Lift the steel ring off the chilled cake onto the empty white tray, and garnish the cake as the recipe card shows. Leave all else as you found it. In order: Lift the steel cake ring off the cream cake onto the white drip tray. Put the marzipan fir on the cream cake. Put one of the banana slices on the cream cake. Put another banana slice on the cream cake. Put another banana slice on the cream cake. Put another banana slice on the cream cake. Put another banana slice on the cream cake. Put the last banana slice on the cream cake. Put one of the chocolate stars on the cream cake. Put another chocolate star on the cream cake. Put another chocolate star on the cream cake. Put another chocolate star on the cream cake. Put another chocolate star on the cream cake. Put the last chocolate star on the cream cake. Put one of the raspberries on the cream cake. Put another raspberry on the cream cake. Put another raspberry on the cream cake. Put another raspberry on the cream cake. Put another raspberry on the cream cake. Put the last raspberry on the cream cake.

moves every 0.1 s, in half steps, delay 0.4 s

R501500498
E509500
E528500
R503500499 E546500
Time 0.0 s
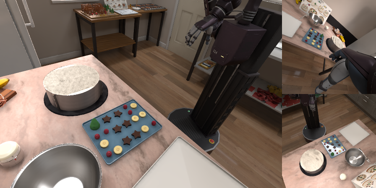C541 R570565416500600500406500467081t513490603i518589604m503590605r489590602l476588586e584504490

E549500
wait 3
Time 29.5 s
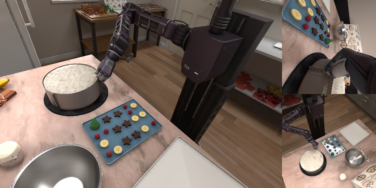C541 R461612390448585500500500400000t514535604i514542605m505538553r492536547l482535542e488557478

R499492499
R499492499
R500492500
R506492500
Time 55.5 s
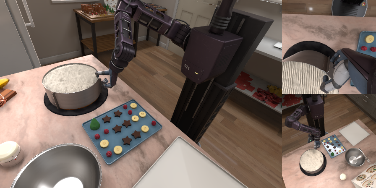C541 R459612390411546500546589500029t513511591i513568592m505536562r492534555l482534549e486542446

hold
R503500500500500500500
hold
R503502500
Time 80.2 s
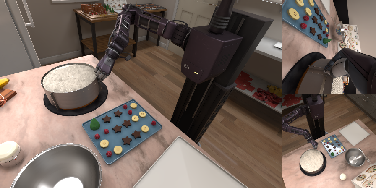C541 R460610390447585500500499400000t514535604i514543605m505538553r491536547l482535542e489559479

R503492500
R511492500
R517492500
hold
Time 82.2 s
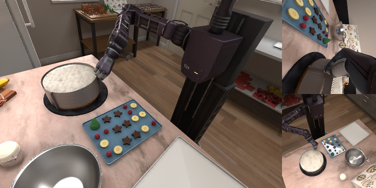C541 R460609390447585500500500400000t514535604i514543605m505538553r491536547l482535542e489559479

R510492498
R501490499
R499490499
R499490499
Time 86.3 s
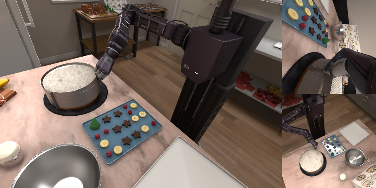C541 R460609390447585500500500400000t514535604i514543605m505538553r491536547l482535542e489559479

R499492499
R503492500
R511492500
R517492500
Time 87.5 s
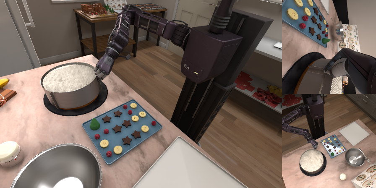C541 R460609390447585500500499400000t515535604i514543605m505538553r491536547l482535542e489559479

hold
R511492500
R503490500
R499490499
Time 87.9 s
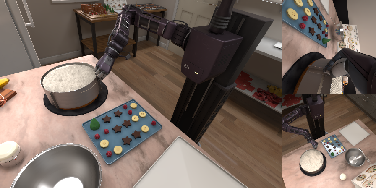C541 R460609390447585500500500400000t515535604i514543605m505538553r491536547l482535542e489559479

R499490499
R504492499
R511492500
R517492500
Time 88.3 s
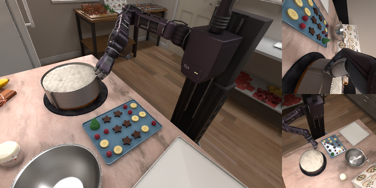C541 R460608390447585500500499400000t515535604i514543605m505538553r491536547l482535542e489559479

R517492500
R511492500
R503492500
R497490500
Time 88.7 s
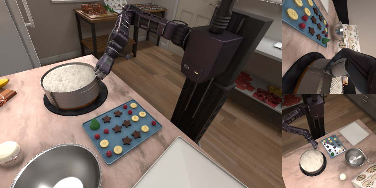C541 R460608390447585500500500400000t515535604i514543605m505538553r491536547l482535542e489559479

Rt502533480
R503492500
R513494498
R517492500
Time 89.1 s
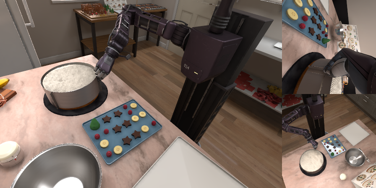C541 R460608390447585500500499400000t515535604i514543605m505538553r491536547l482535542e489559479

R516492498
R511492500
R503492500
R497490500
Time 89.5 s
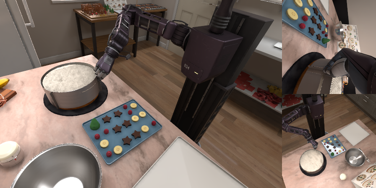C541 R460608390447585500500499400000t515535604i514543605m505538553r491536547l482535542e489559479

hold
R501492499
R507494498
R510492498
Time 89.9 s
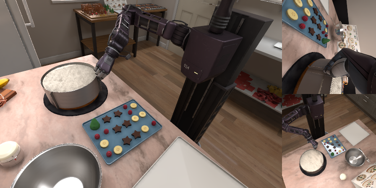C541 R460608390447585500500499400000t515535604i514543605m505538553r491536547l482535542e489559479

R508492500
hold
hold
R508494500
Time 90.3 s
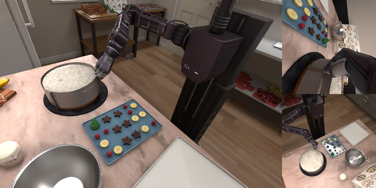C541 R460608390447585500500500400000t515535604i514543605m505538553r491536547l482535542e489559479

R507496498
R506498500
R506500500
R506502500
R506504500
R503506500
R503506500
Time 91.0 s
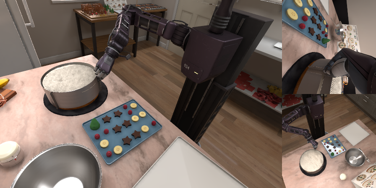C541 R460608390447585499500499400000t514535604i514543605m505538553r491536547l482535542e489560479

R503506500t502530482i508467476
R503506500t501521490i505476486
R500504500t500507497i502491496
R500502500t500499500i500501500
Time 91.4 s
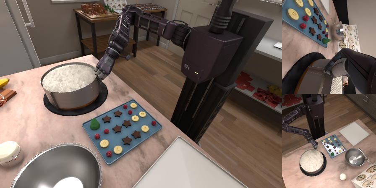C541 R460609390447585499500499400000t514535604i514543605m505538553r491536547l482535542e488560479

Rt500497500i500503500
Rt500496500i499505500
Rt499493500i499507500m500499504r500499503l500499503
Rt498492500
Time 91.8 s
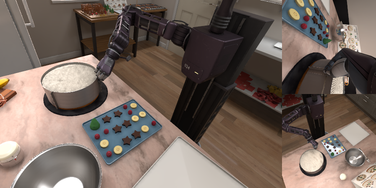C541 R460610390447585499500499400000t514534604i514543605m505538553r491536547l482535542e488561479

Rt498494500i499505500m500499507r500498505l501498505
R504498499t499499500r500499503l500500503
R520490500m500501503l500500502
R540486499t500507499i500496499m500500502r500500503l500499502
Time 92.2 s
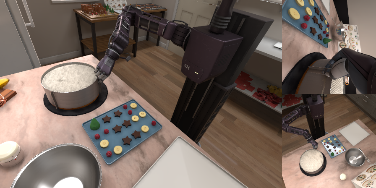C541 R460610390447585500500499400000t515530604i514548605m505537553r492536547l482535543e488561479

R561498498t501516495i502486495m500500499r500500501l501499501
R571514496t500504499i500497499m500500502r500500503l501499502
R552516498t499494501i499505502
Rl500500501
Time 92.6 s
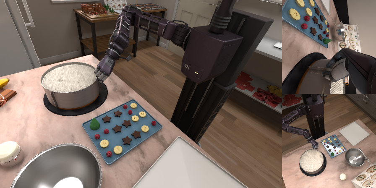C541 R461610390447585500500500400007t513525604i513553605m505536560r492534552l482534548e489561479

hold
R501500499t500498501
hold
hold
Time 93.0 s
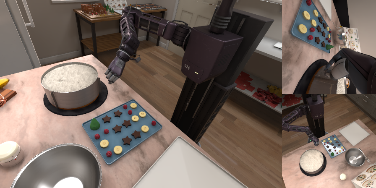C541 R472611390447585499500499400000t513534602i514547603m505536561r492534554l482532549e488562479

hold
Rt500496501i499505501
Rt500485502i499517502
Rt500473501i499529500
Rt500469498i500530497
Rt500478496i501520496
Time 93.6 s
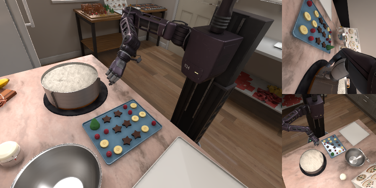C541 R473611390447585500500499400006t512526605i513552605m505537562r492534555l482533550e488562479

Ri501509498
hold
hold
hold
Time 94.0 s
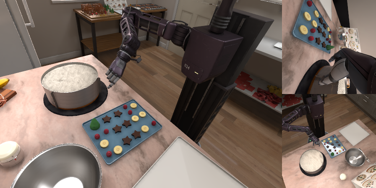C541 R473611390447585500500499400045t512501606i512580606m505537562r492534555l482533550e488562479

R500500497520490514500t501504501i500495502
R500498497540480525500t501510498i500489497
R500498494551474530500t501515493e484456437
R500498494554472527500t500515487i500487486
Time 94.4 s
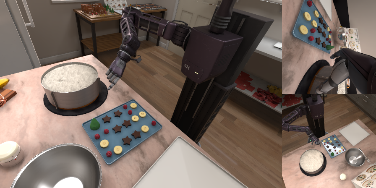C541 R473611390447585500500499400060t512490603i513589604m505537562r492534555l482533550e488562479

R499496496554470525500t500511493i500491495
R497496497554468519500t499511500i501487498m500500498r500500498l500500499
R496496499555466515500t499501497i500498496m499500500r500499500l501500500
R496496499554464511500t500505499i501494497m500500499r500500499l500500499
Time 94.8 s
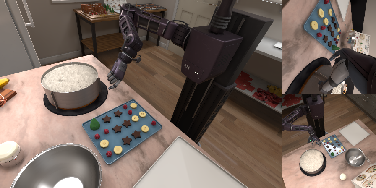C541 R472611390433573512511526404041t513503599i513577601m505537562r492534555l482533550e486557472

R497496500552460506500t500494498i500504496m500500501r500500501l500500501
R497496500551458502500t500497498i500503498
R497494500549456498500
R496494499547454492500t500500498
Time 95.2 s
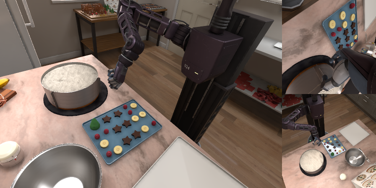C541 R471610390421558520526561425026t513513593i513565594m505537562r492533555l482533550e485549460

R496492501542452488500
R492494503539452485500
R482496502530460487500e503492494
R469500500520472491500e500498497
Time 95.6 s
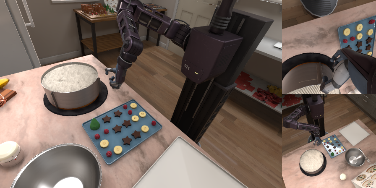C541 R469609390415551514542582461030t513510591i513568591m505537562r492534555l482533550e485544452

R456502499510486498500e497504500
R452504501
R466504501
R487502502500500503500
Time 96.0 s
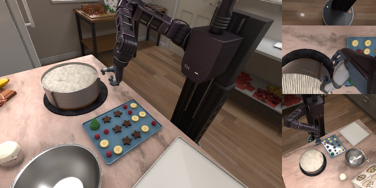C541 R466608390417556502556583495030t513510591i513568591m505537562r492534556l482533551e486542449

hold
R504498499
hold
R503508497
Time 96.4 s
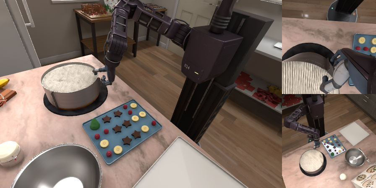C541 R458609390418557501557582500030t513510591i513568591m505537562r492534556l482533551e485543449

R501524496499500501500
R500530497499498504500
R501526499500498508500
R501516499500500511500
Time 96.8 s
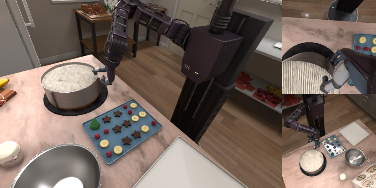C541 R458609390417556500556583500030t513510591i513568591m505537562r492534556l482533551e485543449

R504510499500500514500
R504506499500500514500
R504502499499500516500
R503500500499500513500t500505500i500495500
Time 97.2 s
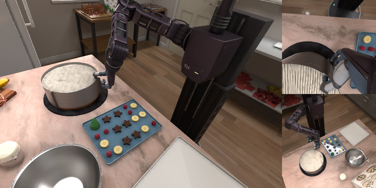C541 R458615390415553500553585500030t513510591i513568591m505537562r492534556l482533551e484546448

R503500500500500511500
R503498500500500508500
R503498500500500508500t501505499i501495500
R503496500502500507500
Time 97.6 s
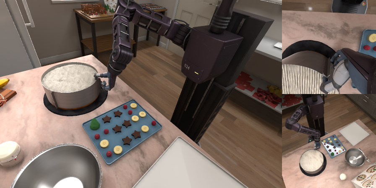C541 R458616390410544500544590500030t513510591i513568591m505537562r492534556l482533551e484546446

R501496499500500508500
R501494499500500508500
R503492500499500510500
R503492500502500510500t500502499i500499501
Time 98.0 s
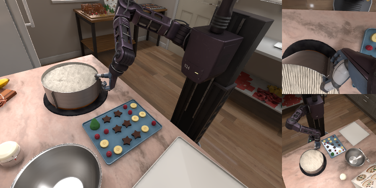C541 R458616390408540500540592500028t513512592i513568591m505537562r492534556l482533551e484546446

R503492500500500511500t500503498i500496500m500500499r500500499l500500499
R503490500500500511500t500506497i501493500m500500497r500500497l501500498
R503490500499500510500e504490493
R504490499500500511500m500500497l501501498e503492494
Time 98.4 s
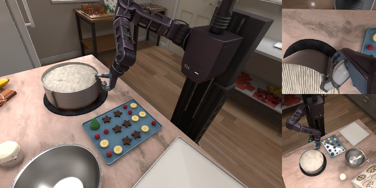C541 R458615390407537500537593500028t513512592i513569591m505537562r492534556l482533551e484546445

R504490499m500500497r500500498l501500498e503494491
hold
R504492499500500508500m500500497r500500498l500500498
hold
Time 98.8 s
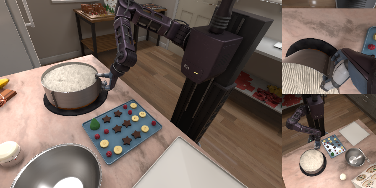C541 R458614390406534500534594500028t513513593i513571589m505537560r492534553l482533549e484545444

Rm500500498r500500498l500500498
Rm500500498r500500498l500500498
Rt500506496i501490501
R503492500t500507496i501488501m500501498r500501498l500501499
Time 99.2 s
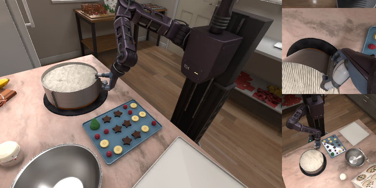C541 R458614390405532500532595500028t514514593i513572589m505537556r492534551l483533546e485545444

R503490500l500501499
R503486500t500507496
R504486499500500506500r499501499l500501499
R504486499
R504486499
R506482500
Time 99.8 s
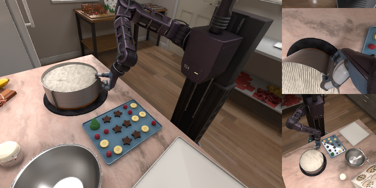C541 R457614390405532500532595500028t514514593i513572589m505538553r492534548l482534544e485545444

R506480500500500506500
R506480500
R504482499500500506500
R507482498
